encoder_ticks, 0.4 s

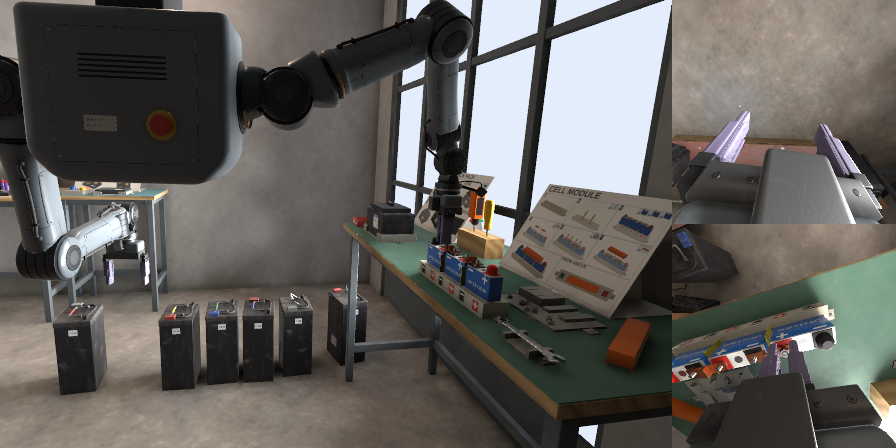R joints -5 119 -41 99 -41 23 7, 280 -664 942, 0 0 -100, 100 4 0, 16. L joints 4 1 0 97 5 -100 -5, 454 259 751, 0 0 -100, 0 -100 0, 94. Torso joints 419. Base. Camera -770 -295 1175, 98 -7 -19, -6 -100 3
1992,3407,1583,3170,1582,2308,2123,16,2091,2058,2050,3146,2100,906,1994,94,419,0,0,2048

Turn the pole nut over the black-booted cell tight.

1976,3401,1583,3167,1598,2302,2062,16,2091,2057,2051,3146,2100,906,1994,94,419,0,0,2048
